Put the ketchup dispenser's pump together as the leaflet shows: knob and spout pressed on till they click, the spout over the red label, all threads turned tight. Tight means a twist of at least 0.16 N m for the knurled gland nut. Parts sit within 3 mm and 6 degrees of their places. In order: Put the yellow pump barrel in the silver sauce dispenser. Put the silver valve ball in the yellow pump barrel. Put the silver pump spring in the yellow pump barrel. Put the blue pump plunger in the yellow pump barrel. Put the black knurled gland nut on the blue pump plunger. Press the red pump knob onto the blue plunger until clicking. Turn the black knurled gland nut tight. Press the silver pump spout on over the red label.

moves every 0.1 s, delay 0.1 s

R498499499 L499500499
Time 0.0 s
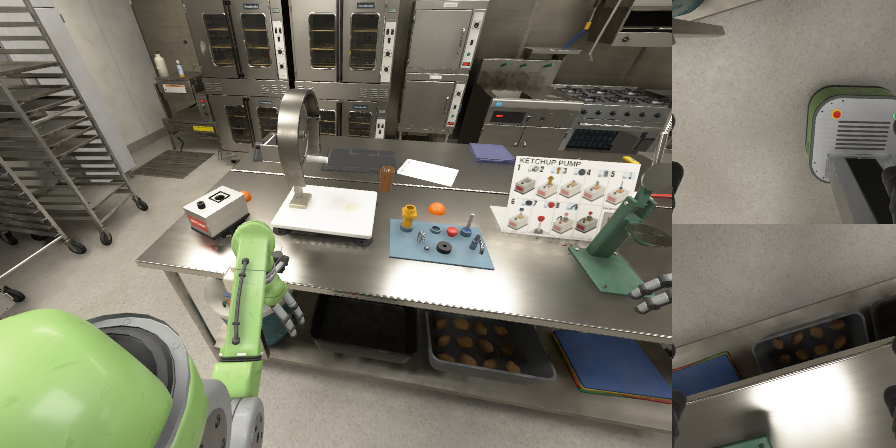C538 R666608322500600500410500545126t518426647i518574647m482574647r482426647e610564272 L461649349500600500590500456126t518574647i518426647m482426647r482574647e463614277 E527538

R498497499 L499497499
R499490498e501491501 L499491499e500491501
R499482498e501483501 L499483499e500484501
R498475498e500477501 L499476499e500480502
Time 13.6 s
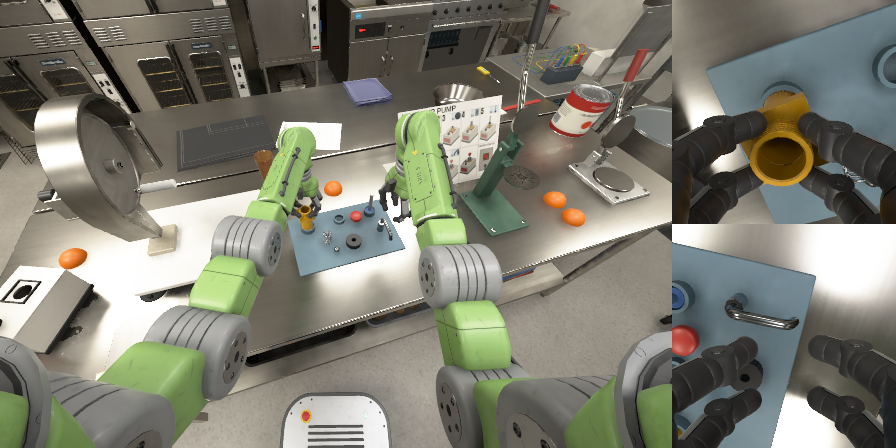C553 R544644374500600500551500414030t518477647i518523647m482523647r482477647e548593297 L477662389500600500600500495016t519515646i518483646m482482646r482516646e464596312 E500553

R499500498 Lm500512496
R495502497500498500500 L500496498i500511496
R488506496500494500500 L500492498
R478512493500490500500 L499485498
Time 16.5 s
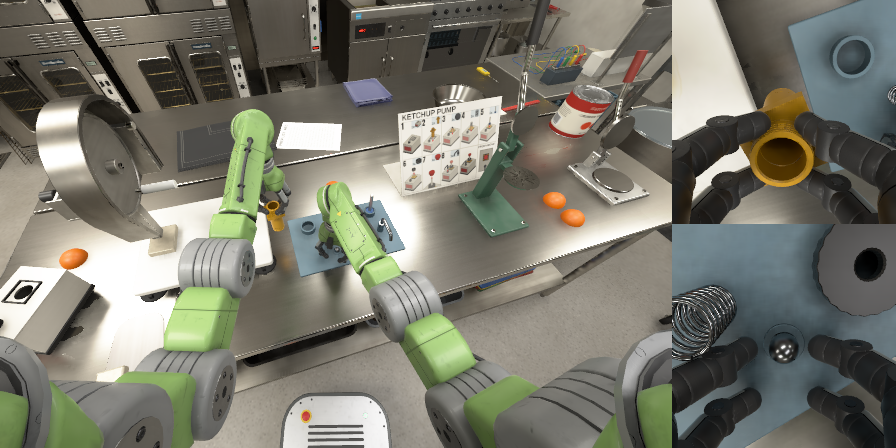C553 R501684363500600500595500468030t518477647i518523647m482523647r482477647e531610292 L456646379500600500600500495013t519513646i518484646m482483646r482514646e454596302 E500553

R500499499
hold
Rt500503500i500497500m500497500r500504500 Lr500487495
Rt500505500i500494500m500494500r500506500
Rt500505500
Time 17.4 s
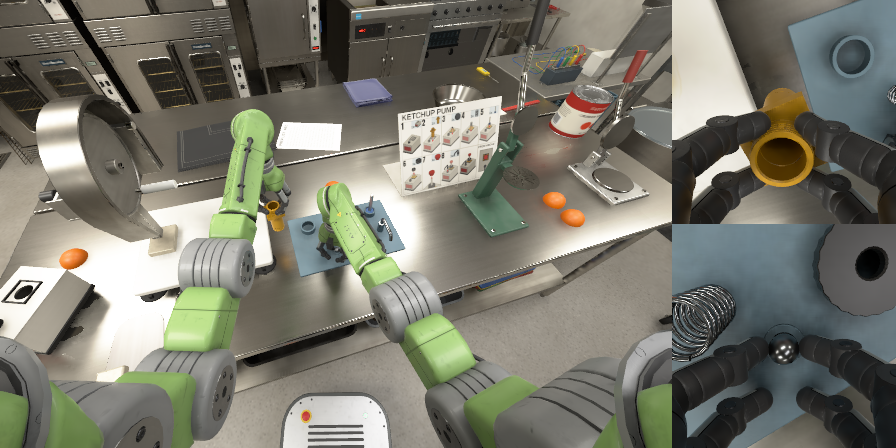C553 R501684363500600500595500468017t518484647i518517648m482514647r482485647e531610292 L456646379500600500600500495013t519513646i518484646m482483646r482514646e454596302 E500553

Rt500499500m500494500r500506500
Rm500494500r500506500
Rm500494499r500506499
Rt500504499i500494499m500495498r500505498
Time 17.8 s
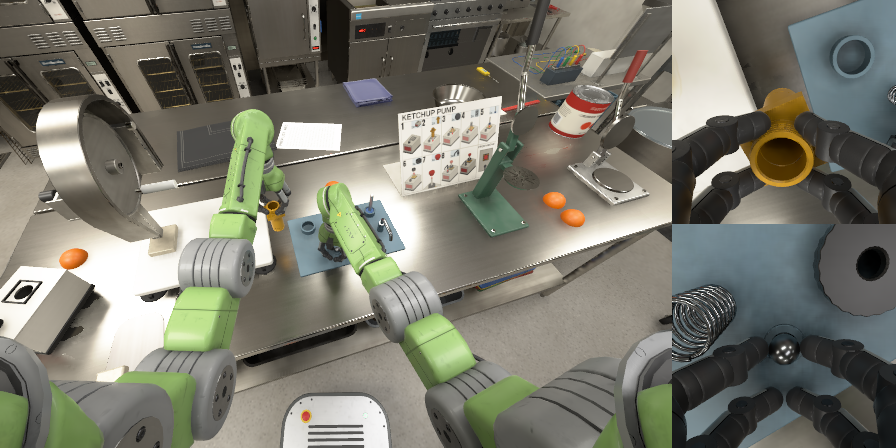C553 R501684363500600500595500468018t518483647i518518647m482508647r482492647e531610292 L456646379500600500600500495013t519513646i518484646m482483646r482514646e454596302 E500553

Rt500509497i500487496m500490495r500510495
Rt500513495i500482493m500484492r500516492
Ri500482493r500516492
Ri500482493m500485492
R501497499
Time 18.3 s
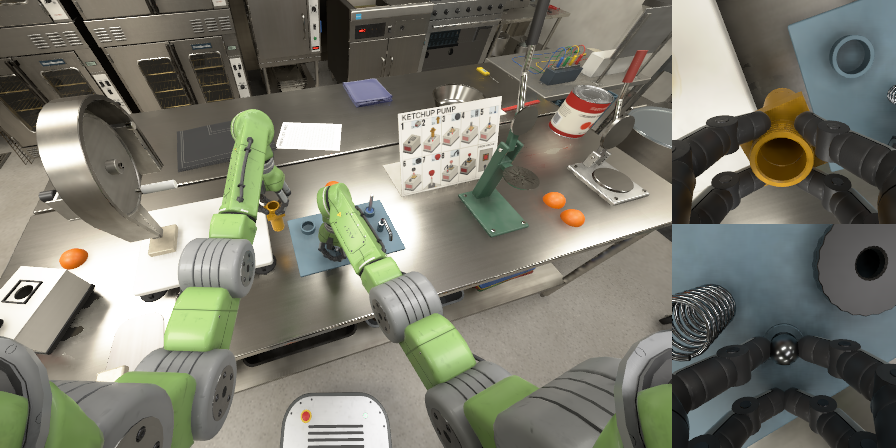C553 R501684363500600500595500468014t518486646i518516646m482505646r482494646e531610292 L456646379500600500600500495013t519513646i518484646m482483646r482514646e454596302 E500553

R501493499 L501499498
R502487497 L503499493500502500500
R505482494 L507499486500505500500
R511478488 L513500475500510500500
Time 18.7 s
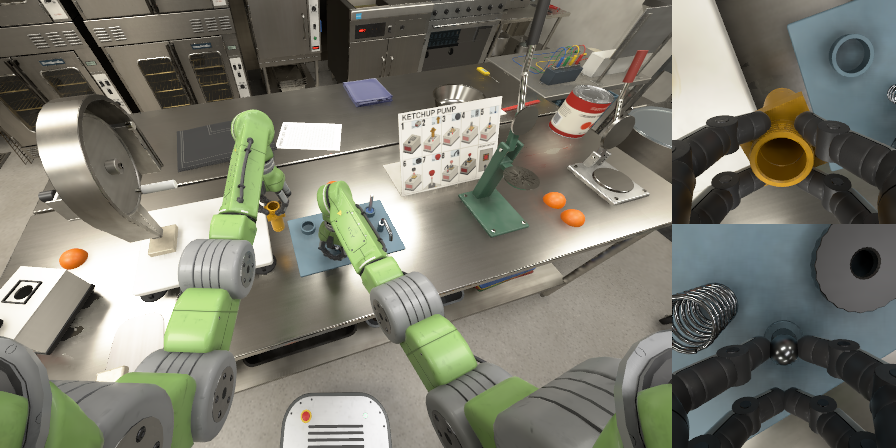C553 R501682362500600500595500468014t518486646i518515646m482505646r482494646e532610291 L456646378500600500600500494013t519513646i518484646m482483646r482514646e455597301 E500553

R518475482 L518499465500514500500
R525474475 L523500456500518500500
R530476470 L526500451499520500500
R532476467e509499485 L527501449499521500500e506512462
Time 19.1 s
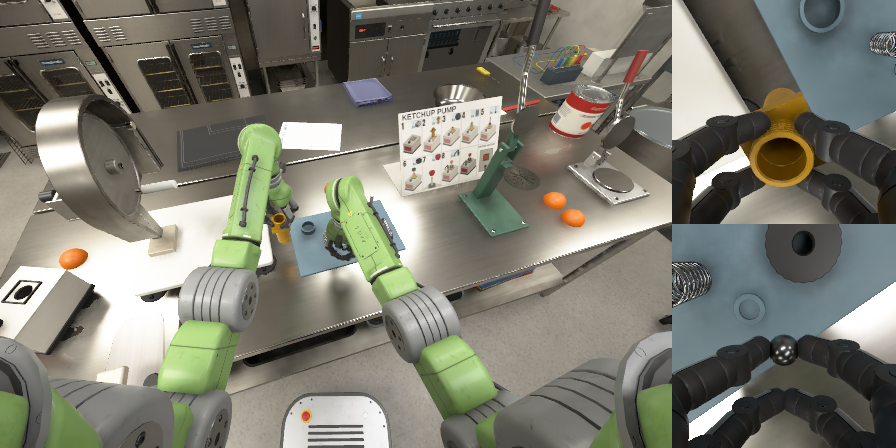C553 R508671355499600501595501468014t518486646i518515646m482505646r482494646e537609282 L464646364500600501597500474013t519513646i518484646m482483646r482514646e457602288 E500553

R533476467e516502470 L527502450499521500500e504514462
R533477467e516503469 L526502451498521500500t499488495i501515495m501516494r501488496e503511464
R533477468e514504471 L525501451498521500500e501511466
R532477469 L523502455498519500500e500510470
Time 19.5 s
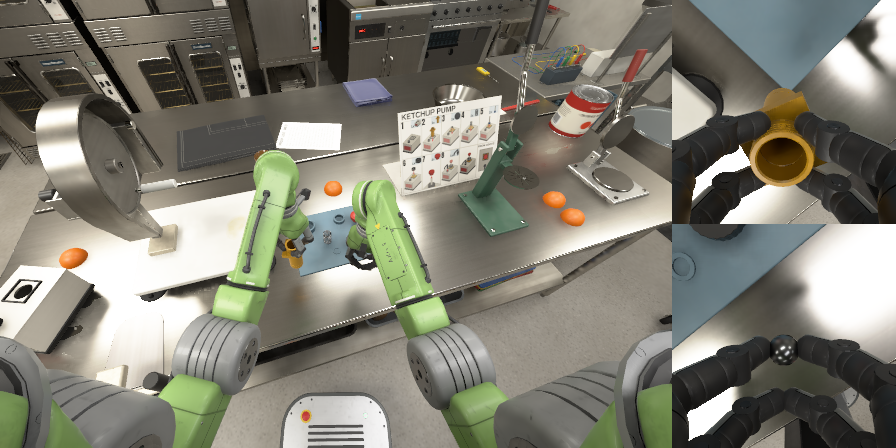C553 R522660342499600501595501467014t518486646i518515646m482505646r482494646e545609268 L475646343500600501584501446013t519513646i518484646m482483646r482514646e459607271 E500553

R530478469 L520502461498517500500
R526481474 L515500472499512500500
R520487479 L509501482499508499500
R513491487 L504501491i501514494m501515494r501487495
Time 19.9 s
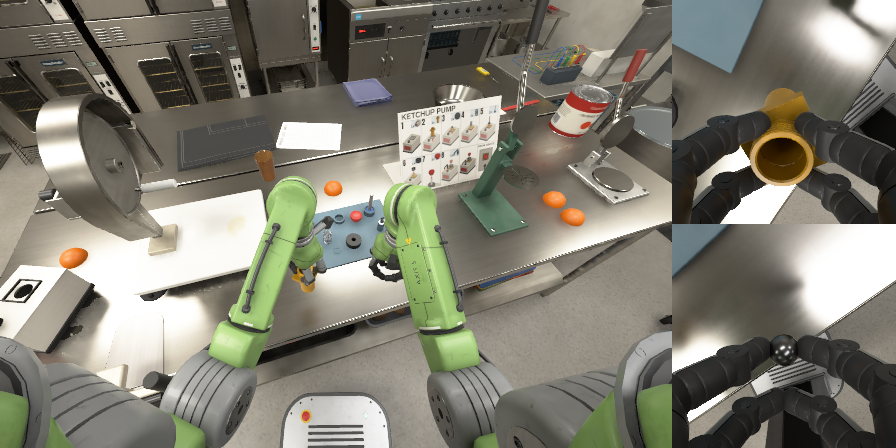C553 R535651330499600501595502468014t518486646i518515646m482505646r482494646e549610257 L484646327499600501568501427012t519513646i518484646m482484646r482515646e458610259 E500553

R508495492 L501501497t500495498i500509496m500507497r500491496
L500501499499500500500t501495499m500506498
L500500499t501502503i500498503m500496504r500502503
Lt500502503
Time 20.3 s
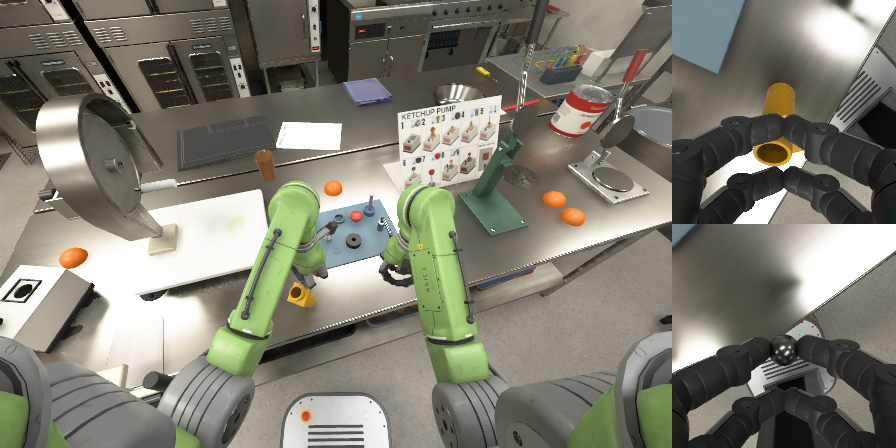C553 R539648326499600500595501467014t518486646i518515646m482505646r482494646e550610254 L485646325500600500566500425000t518505643i518493643m482494642r482506643e458610257 E500553

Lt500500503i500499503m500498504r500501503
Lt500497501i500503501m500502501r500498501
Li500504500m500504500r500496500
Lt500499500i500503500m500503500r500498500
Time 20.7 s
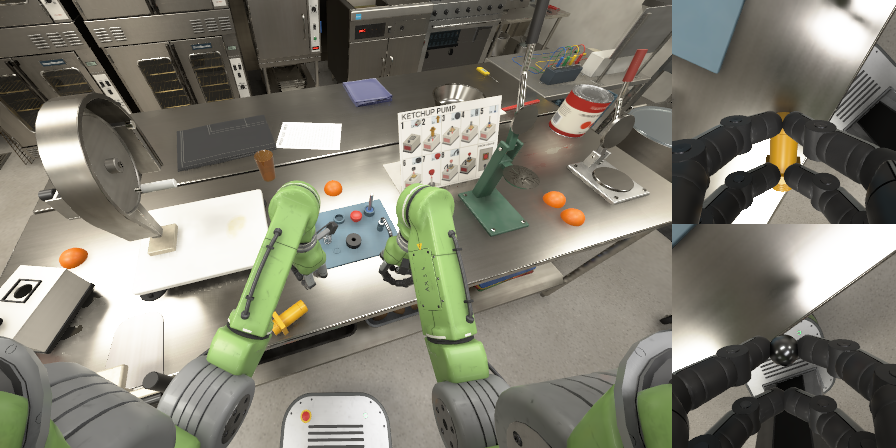C553 R539648326500600500595500468014t518486646i518515646m482505646r482494646e550610254 L485646325500600500566500425000t518506647i518491647m482491647r482508647e458610258 E500553

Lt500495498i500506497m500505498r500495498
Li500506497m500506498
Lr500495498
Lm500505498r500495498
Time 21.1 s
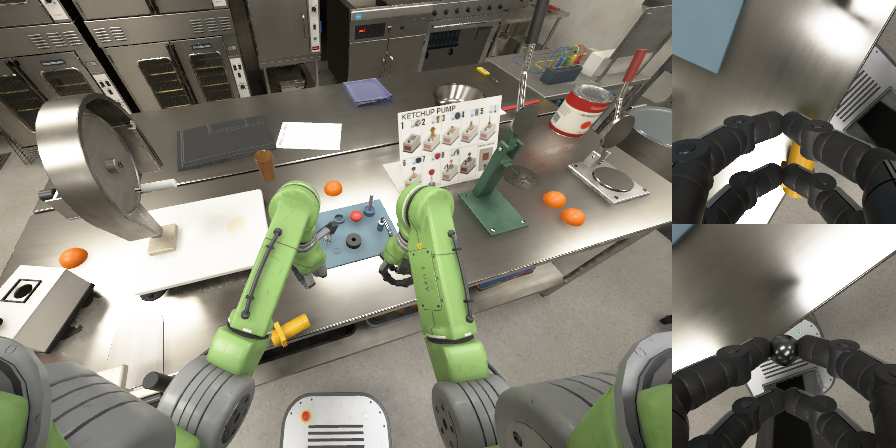C553 R539648326500600500595500468014t518486646i518515646m482505646r482494646e550610254 L485646325500600500566500425000t518505647i518492647m482493646r482506646e458610258 E500553

L499500498t500496498i500505498m500504498r500496498
L496502495500501500500t500505500i500497500m500496500r500504500
L491504490500502500500t500517500i500484500m500483500r500517500
L485509483500503500500t500520500i500477500m500476500r500525500
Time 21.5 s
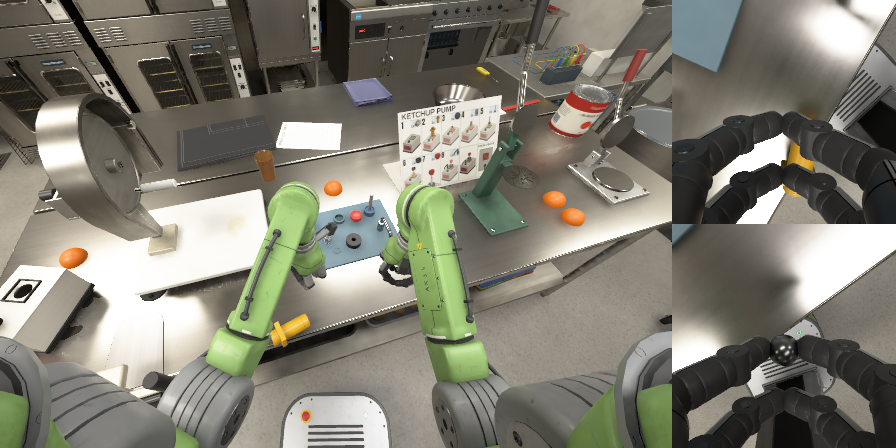C553 R539648326500600500595500468014t518486646i518515646m482505646r482494646e550610254 L484647324500600500565500424000t518505647i518492647m482493646r482507646e458610257 E500553

L478514477500504500500t500522500i500479500m500478500e489515475
Re500501501 L472517471500505500500e488520468
L468520466500506500500r500506500e488518462
L467521465500506501500m500498500
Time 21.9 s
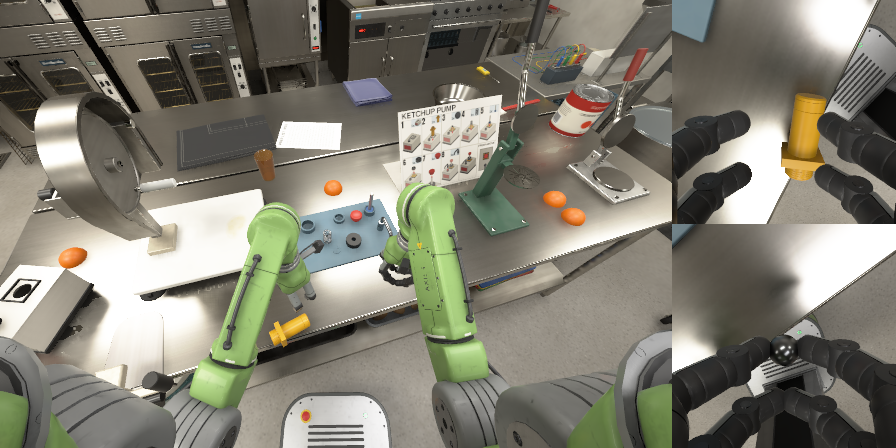C553 R539648326500600500595500468014t518486646i518515646m482505646r482494646e550610254 L475652315501600500561500420043t518529647i518470647m482470646r482530646e453616246 E500553

L468521466499506501500
L471518470499505501500
L476515475499504501500
L484511482499503501500
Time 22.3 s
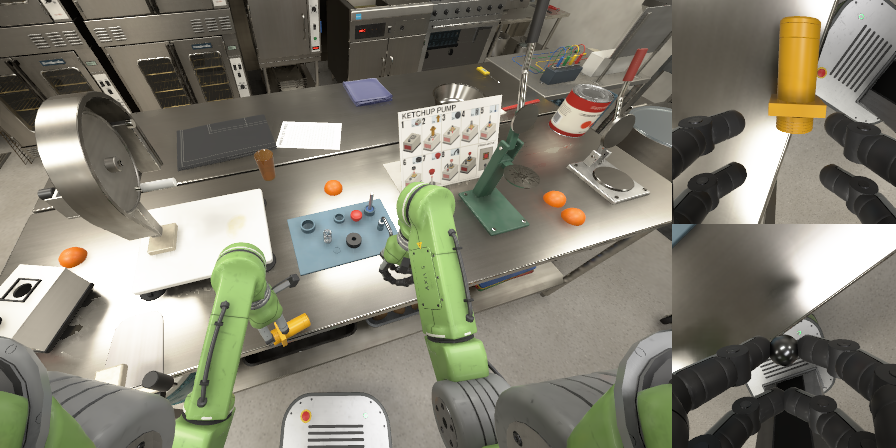C553 R539647326500600500595500467014t518486646i518515646m482505646r482494646e550610255 L462660301500600501553500415048t518532647i518468647m482468646r482532646e450622228 E500553

L491507489499502500500
L496503495
hold
L500500500500500501500
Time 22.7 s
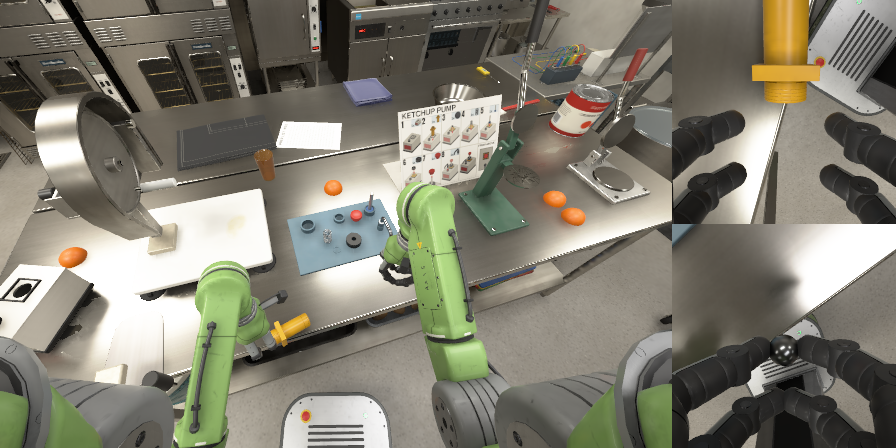C553 R539647326500600500595500468014t518486646i518515646m482505646r482494646e550610254 L457664296501600500551500414048t518532647i518468647m482468646r482532646e451624222 E500553

hold
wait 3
L500500500
hold
L500500500
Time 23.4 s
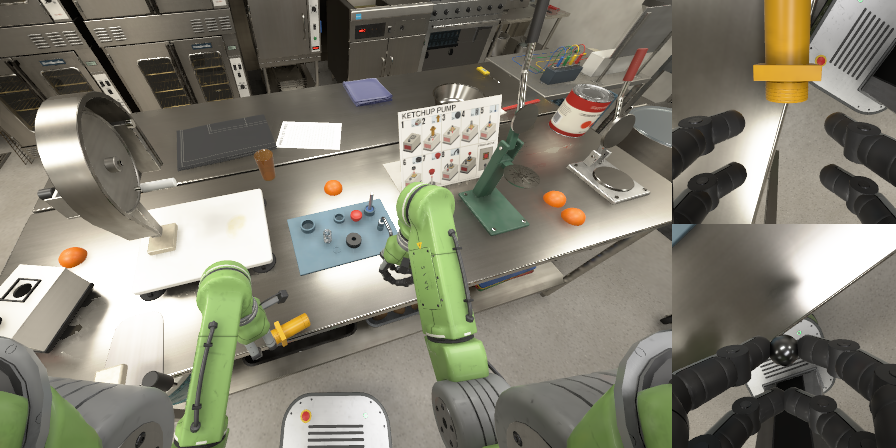C553 R539647326500600500595500468014t518486646i518515646m482505646r482494646e550610254 L457664296500600500551500414048t518532647i518468647m482468646r482532646e451624223 E500553

hold
hold
L501504499
L502510499500499500500
L502516499
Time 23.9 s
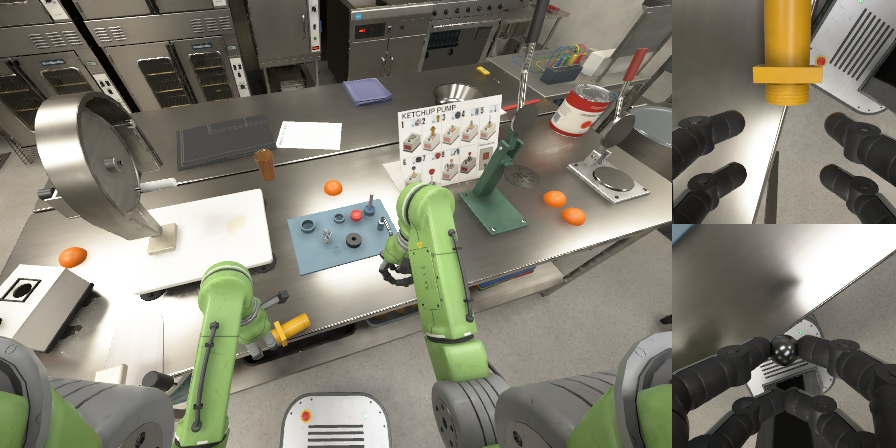C553 R539647326500600500595500468014t518486646i518515646m482505646r482494646e550610254 L457665296500600500551500414048t518532647i518468647m482468646r482532646e451624223 E500553

L503520499500499500500
Re500499500 L502520500e499513498
L501518499501499500500
L500517499
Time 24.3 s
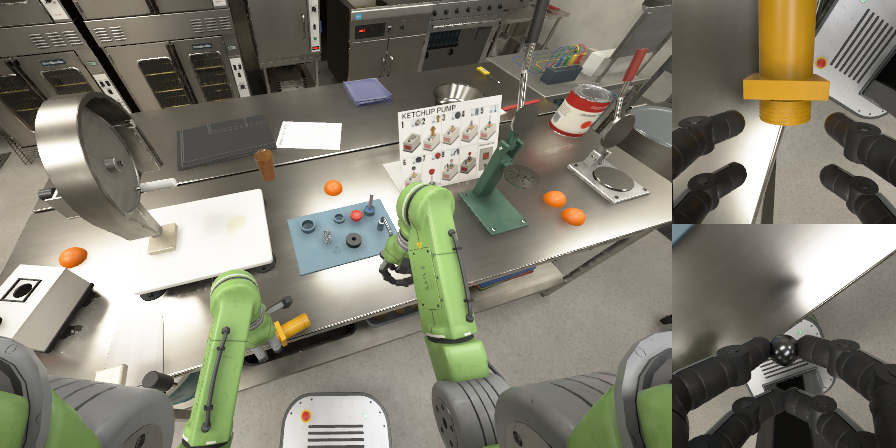C553 R539647326500600500595500468014t518486646i518515646m482505646r482494646e550610254 L458674296500600500552500415048t518532647i518468647m482468646r482532646e450629222 E500553

L500516499
L500512499
L500507499
L500503499
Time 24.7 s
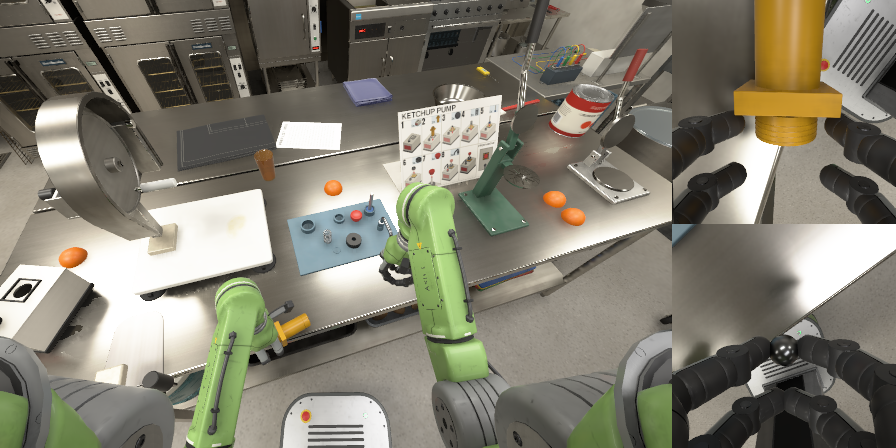C553 R539647326500600500595500468014t518486646i518515646m482505646r482494646e550610254 L458680296500600500552500415048t518532647i518468647m482468646r482532646e450631221 E500553

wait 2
Lt500496500i500503500m500503500r500497500
Lt500494500i500505500m500505500r500495500
hold
Lt500494500i500505500m500505500r500495500
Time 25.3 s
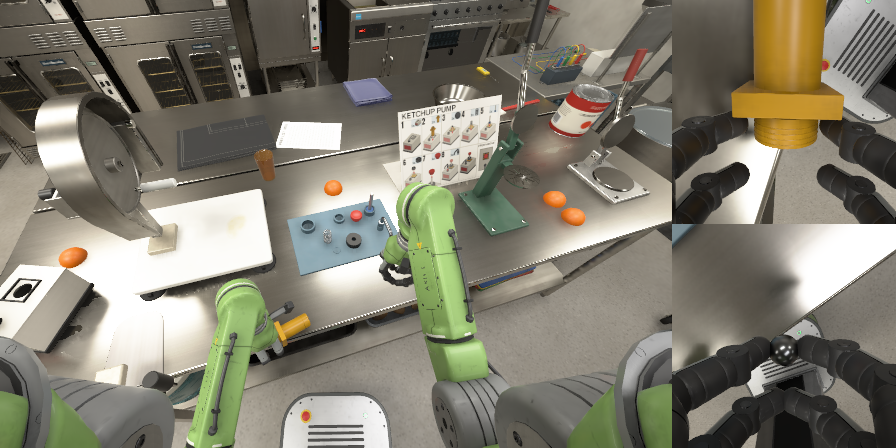C553 R539647326500600500595500468014t518486646i518515646m482505646r482494646e550610254 L458681296500600500553500415040t518528647i518471647m482471646r482529646e450632220 E500553

Lt500494500i500505500m500505500r500495500
Lt500497500i500505500m500505500r500495500
Lt500500499i500500499m500505500r500495500
Li500500499m500505500r500495500
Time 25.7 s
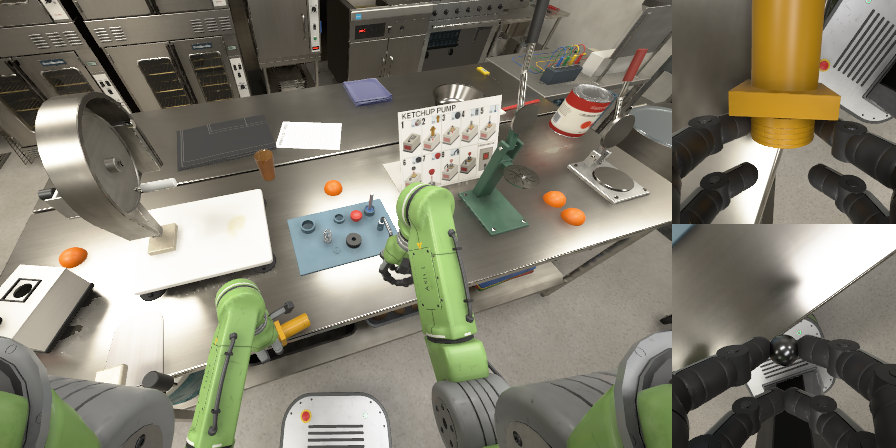C553 R539647326500600500595500468014t518486646i518515646m482505646r482494646e550610254 L458681296500600500552500415035t518524647i518474647m482476646r482523646e450632220 E500553

Lm500505500r500495500
Lm500505500r500495500
Lm500505500r500495500
Li500499500m500505500r500495500
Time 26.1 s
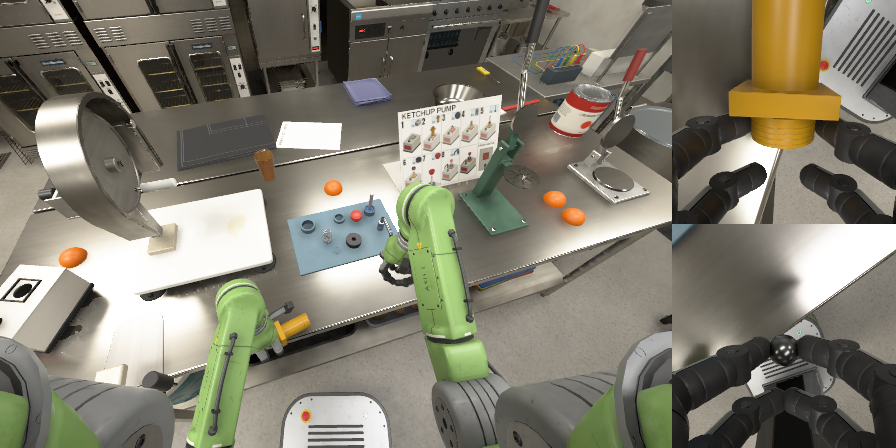C553 R539647326500600500595500468014t518486646i518515646m482505646r482494646e550610254 L458681296500600500552500415037t518525646i518473646m482482646r482518646e450632220 E500553

Lm500505500r500495500
Lm500505500r500495500
Lm500505500r500495500
Lm500505500r500495500
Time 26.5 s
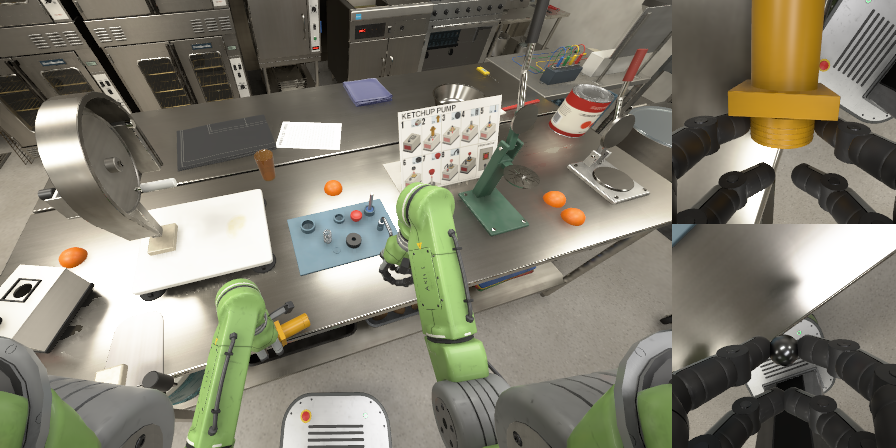C553 R539647326500600500595500468014t518486646i518515646m482505646r482494646e550610254 L458681296500600500552500415037t518525646i518472646m482488647r482512647e450632220 E500553

Lm500505500r500495500
Lm500505500r500495500
Lm500505500r500495500
Lt500496499i500505499m500504498r500496498
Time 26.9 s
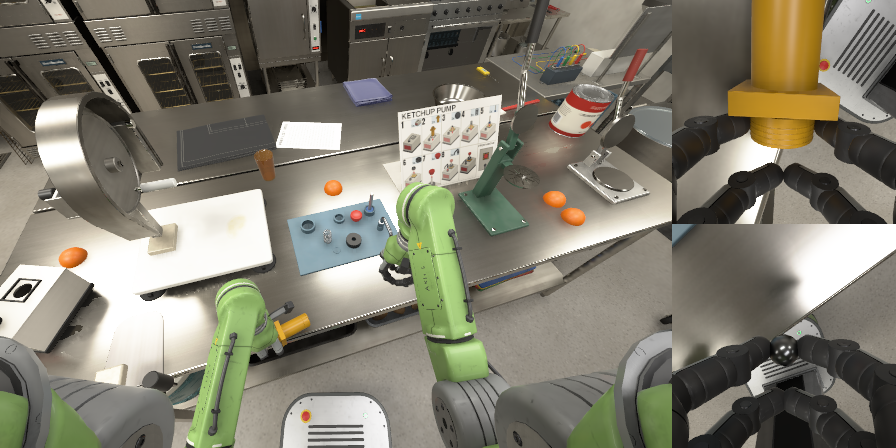C553 R539647326500600500595500468014t518486646i518515646m482505646r482494646e550610254 L458681296500600500552500415037t518525646i518472646m482493647r482507647e450632220 E500553

Lt500494499i500508499m500506497r500494497
L501498500
L502495501
L502492503i500507498m500506497r500494497
L502490505
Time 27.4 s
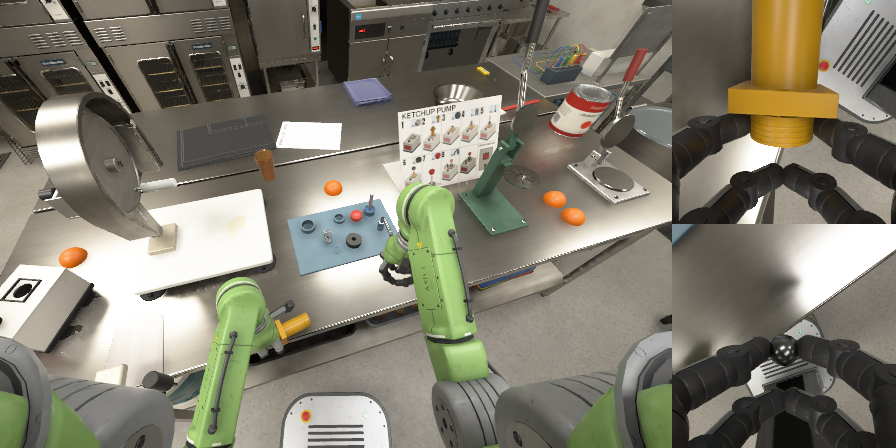C553 R539647326500600500595500468014t518486646i518515646m482505646r482494646e550610254 L458679296500600500552500415034t518523646i518473647m482494646r482506646e450631221 E500553

L502488507
L502487509
L502488511
L502489513
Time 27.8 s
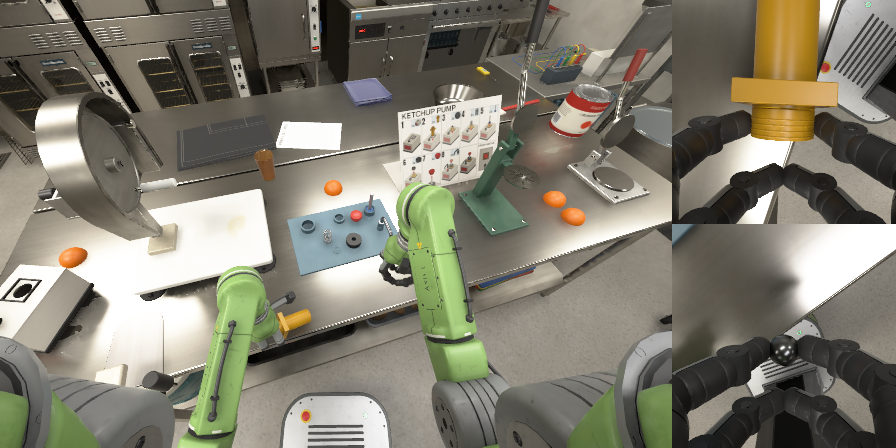C553 R539647326500600500595500468014t518486646i518515646m482505646r482494646e550610254 L459674300500600500552500415034t518524647i518474646m482494646r482506646e450630225 E500553

L502489513
L502490513i500505499m500505498r500495498
L502491514t500496499i500504499m500504498r500496498
L503491514
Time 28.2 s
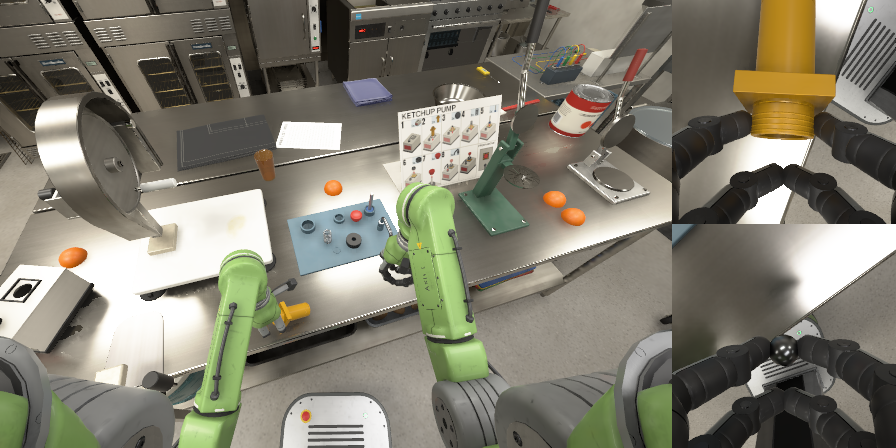C553 R539647326500600500595500468014t518486646i518515646m482505646r482494646e550610254 L460670306500600500552500415034t518524647i518474646m482494646r482506646e451629232 E500553

L504492513e502492514
L505492514
L506492514
L507493513
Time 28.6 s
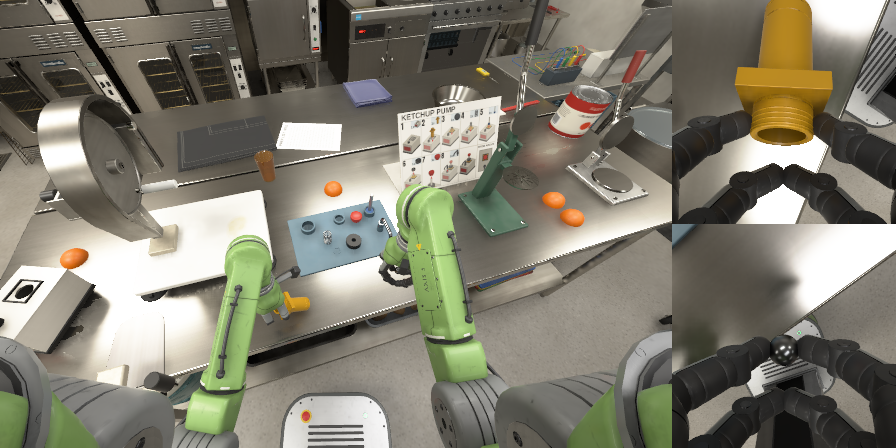C553 R539649326500600500595500468014t518486646i518515646m482505646r482494646e550611254 L462668313499600500553500415034t518523646i518474646m482494646r482506646e452627239 E500553

L509494511
L511495510
L513495509
L514496508
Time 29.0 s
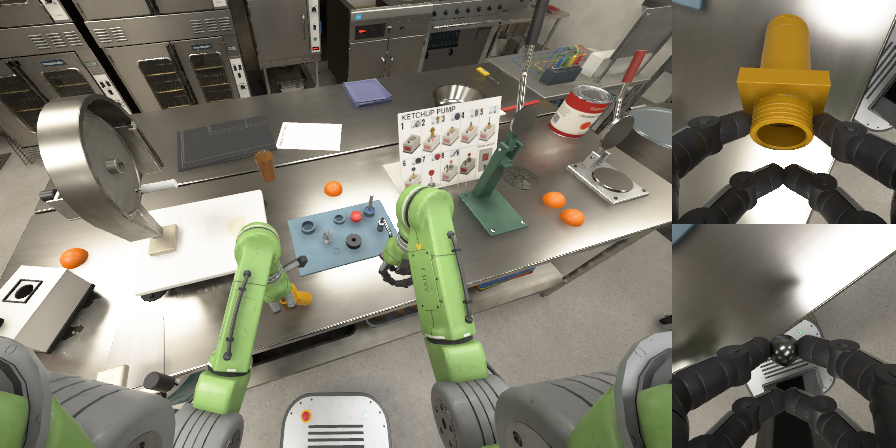C553 R539649326500600500595500468014t518486646i518515646m482505646r482494646e550611254 L466666318499600500552500415033t518523646i518474646m482494646r482506646e453625245 E500553

L514498508
L514500507
L513501507
L511502505
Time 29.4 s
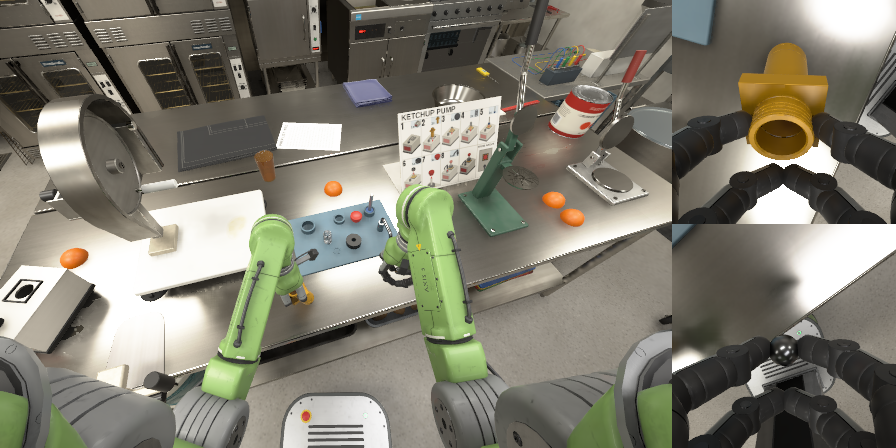C553 R539649326500600500595500468014t518486646i518515646m482505646r482494646e550611254 L472665322499600500552500415033t518523646i518474646m482494646r482506646e454624250 E500553

L507502502500500499500
L502502500
Li500506499m500505498r500495498
Lt500496499m500506498r500494498
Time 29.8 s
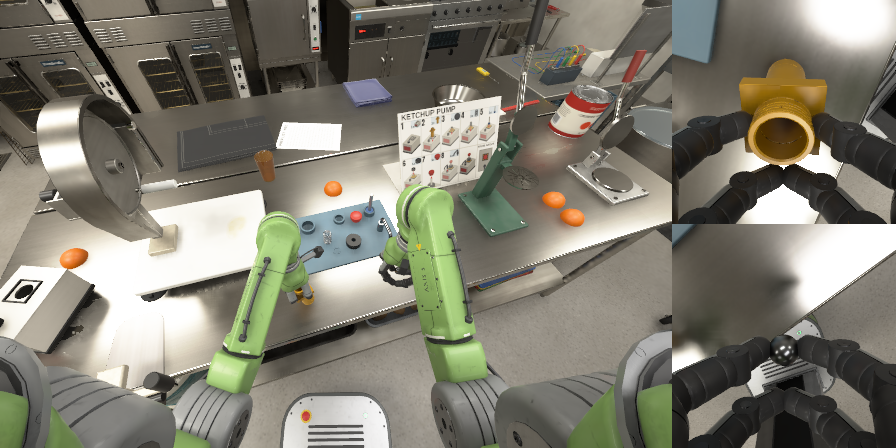C553 R539649326500600500595500468014t518486646i518515646m482505646r482494646e550611254 L475665324500600500553500415033t518523646i518474646m482494646r482506646e455624252 E500553

Le500493499
L501501499
L503501500
L505502500
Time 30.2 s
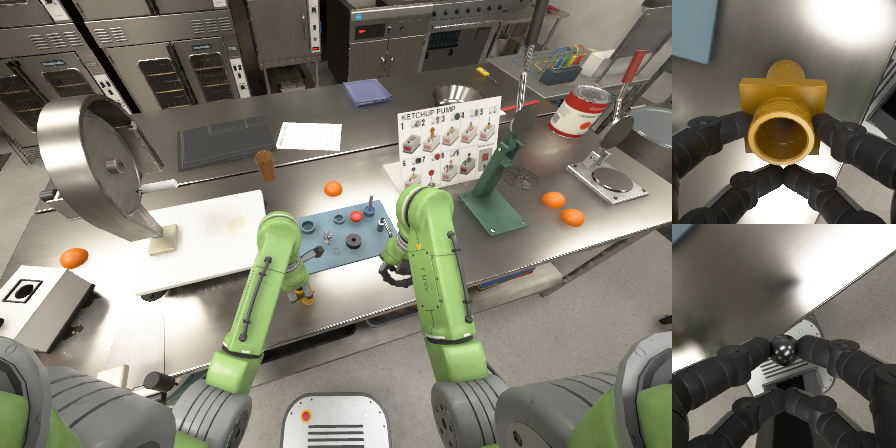C553 R539649326500600500595500468014t518486646i518515646m482505646r482494646e550611254 L475665324500600500553500415033t518523646i518474646m482494646r482506646e455623252 E500553

L507502501
L506501501
L504501500
Li500505500m500505498r500495498
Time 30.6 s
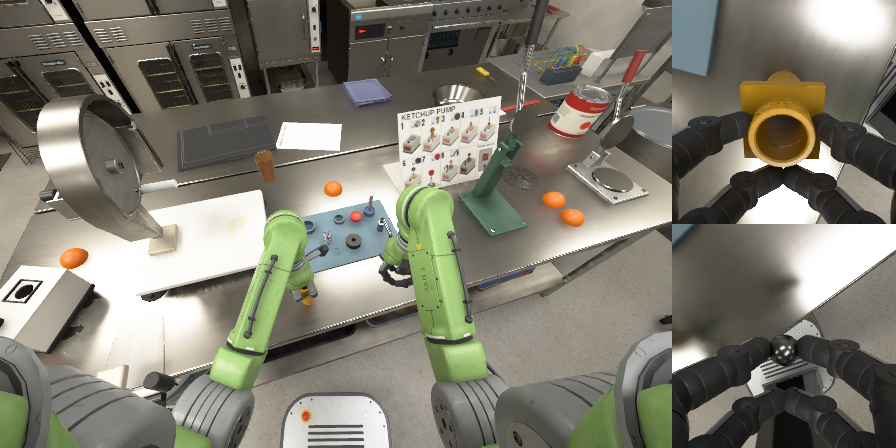C553 R539649326500600500595500468014t518486646i518515646m482505646r482494646e550611254 L478665325500600500553500415033t518523646i518474646m482494646r482506646e456623254 E500553

Lt500497499i500504500m500504498r500496498
L500500498
hold
Lm500504499r500496499
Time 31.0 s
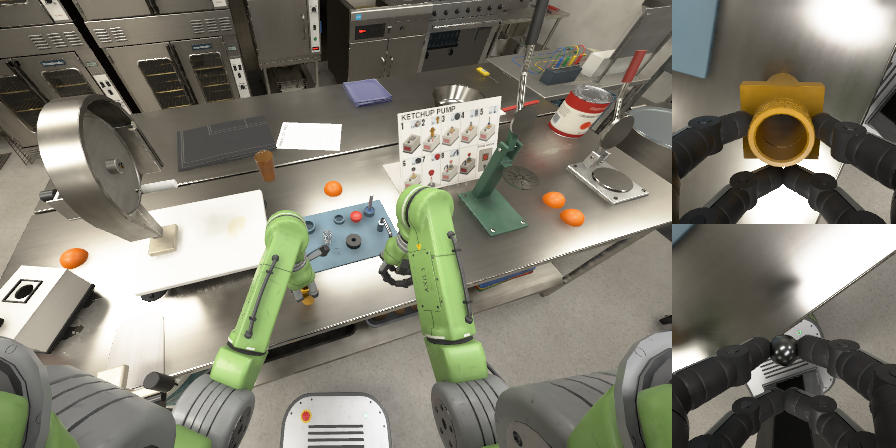C553 R539649326500600500595500468014t518486646i518515646m482505646r482494646e550611254 L478665325500600500553500415033t518523646i518474646m482494646r482506646e456623254 E500553

Lt500499500i500501500m500501500r500499500
Lt500501500i500499500m500499500r500501500
Lt500502500m500499500r500501500
Lt500502500i500498500m500498500r500502500
Lt500503500i500497500m500497500r500503500
Lt500506500i500493500m500492500r500508500
Lt500509500i500488500m500483500r500517500
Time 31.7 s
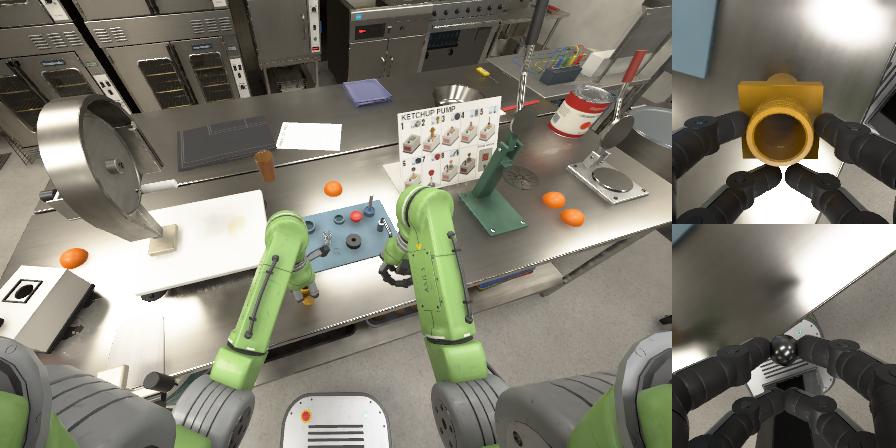C553 R539649326500600500595500468014t518486646i518515646m482505646r482494646e550611254 L478665325500600500552500415038t518526646i518472646m482491646r482509646e456623254 E500553

Lt500506500i500487500m500481500r500519500
Lt500502500i500491500m500485500r500515500
Lt500498500i500500501
L501499500t500497500i500505500
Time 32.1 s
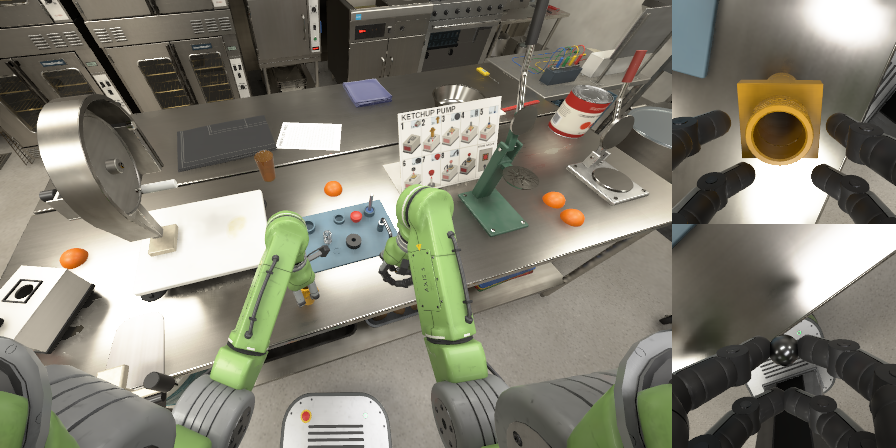C553 R539649326500600500595500468014t518486646i518515646m482505646r482494646e550611254 L478666325500600500553500415057t518532646i518459646m482472647r482528647e456623254 E500553

L502498501i500507500
L504498503t500499500i500507500m500499500r500501500
L506498504i500506500
L506499504
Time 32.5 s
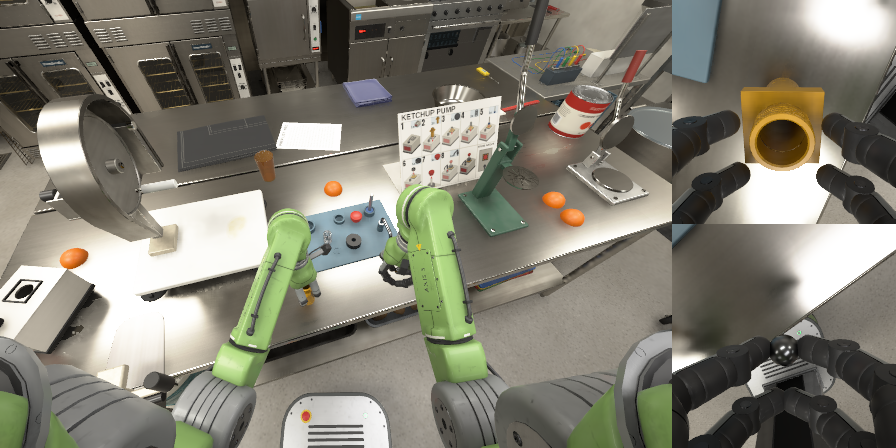C553 R539649326500600500595500468014t518486646i518515646m482505646r482494646e550611254 L480665326500600500553500415048t518530646i518466646m482470647r482530647e456623255 E500553

L504499502
L502499500
Li500501500
hold
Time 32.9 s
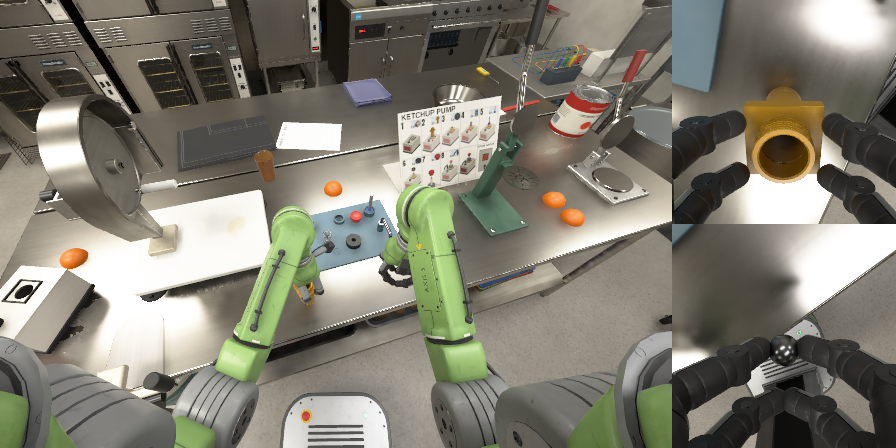C553 R539649326500600500595500468014t518486646i518515646m482505646r482494646e550611254 L481665327500600500552500415045t518530646i518469646m482470647r482530647e457622256 E500553

hold
Lt500495500i500505500m500505500r500495500
hold
Li500505500m500505500r500495500
Lt500495500i500505500m500505500r500495500
Li500505500m500505500r500495500
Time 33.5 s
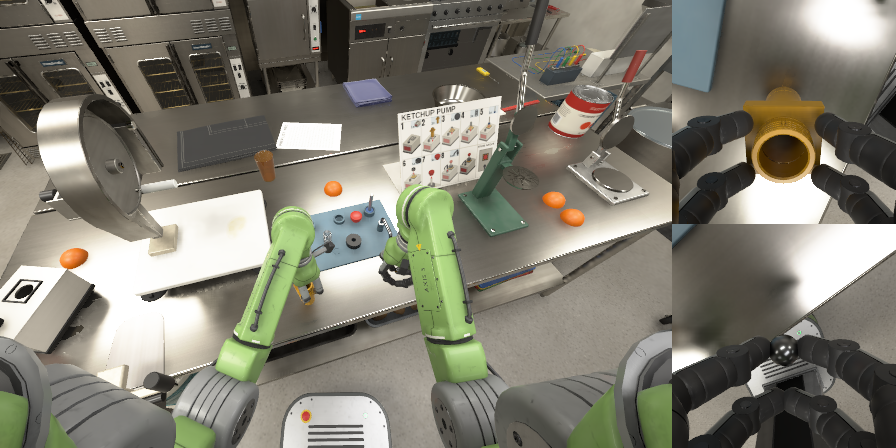C553 R539649326500600500595500468014t518486646i518515646m482505646r482494646e550611254 L481665327500600500553500415035t518525646i518474646m482474647r482526647e457622256 E500553

Lt500495500i500505500m500505500r500495500
Lt500495500i500505500m500505500r500495500
Li500505500m500505500r500495500
Lt500496500i500505500m500505500r500495500
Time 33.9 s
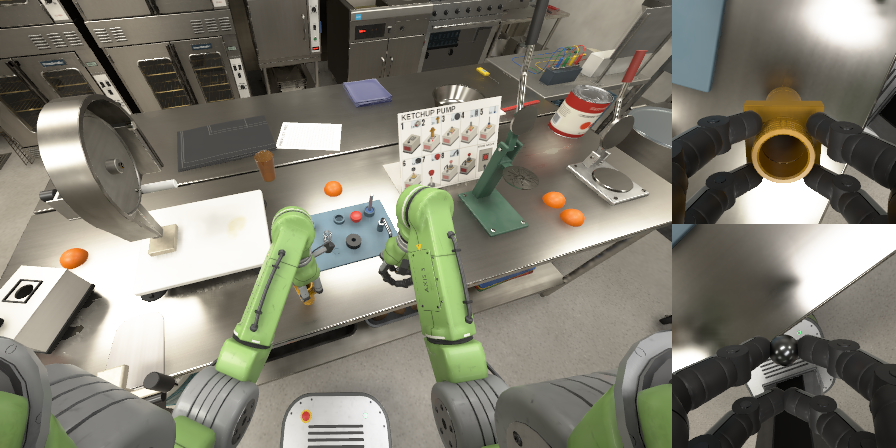C553 R539649326500600500595500468014t518486646i518515646m482505646r482494646e550611254 L481665327500600500553500415024t518520646i518480646m482480647r482520647e457622256 E500553

Lt500495500i500505500m500505500r500495500
Lt500501500i500499500m500505500r500495500
Lt500498499i500505499m500504499r500496499
Lt500493497i500511496m500510496r500490496
Lt500491497i500513495m500512495r500489495
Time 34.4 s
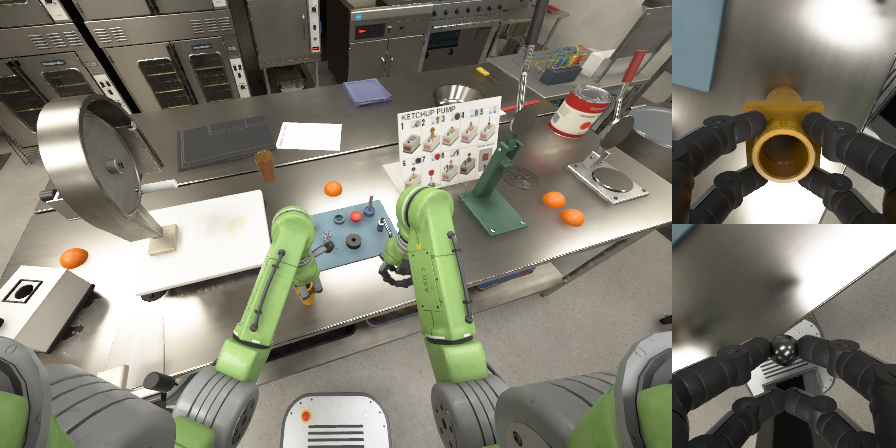C553 R539649326500600500595500468014t518486646i518515646m482505646r482494646e550611254 L481665327500600500553500415020t519518647i518482647m482484647r482516647e457622256 E500553

L500498499r500489495
L500495499
R500500499 L500490499500499500500m500510496
L501484499500497500500
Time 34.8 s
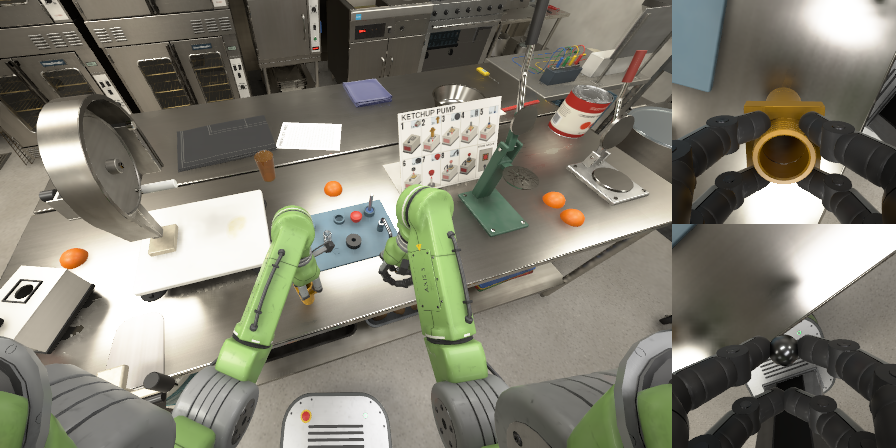C553 R539649326500600500595500468014t518486646i518515646m482505646r482494646e550611254 L481664327500600500553500415016t519516646i518484646m482485646r482515646e457622256 E500553

L503478498500491500500
L504474496500484500500t500492497i500512496m500512496r500488496
L506474496500480500500t500491497i500514495m500513495r500486495
R500500498 L506476496500477500500t500489496i500515494m500515494r500485494e503487503
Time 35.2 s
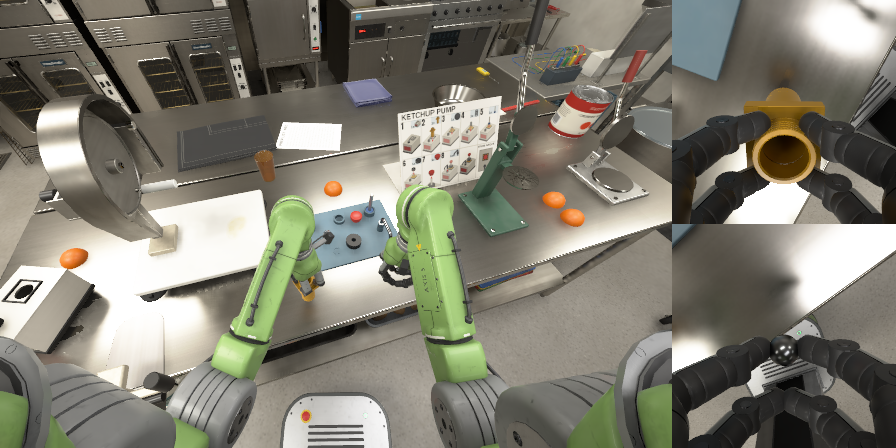C553 R539649326500600500595500468014t518486646i518515646m482505646r482494646e550611254 L482655326500600500564500423016t519516646i518484646m482485646r482515646e457616257 E500553

L506482496500480500500e503492504
Re500504502 L504488497500486500500t499490496e502493502
L502493498499492500500
hold
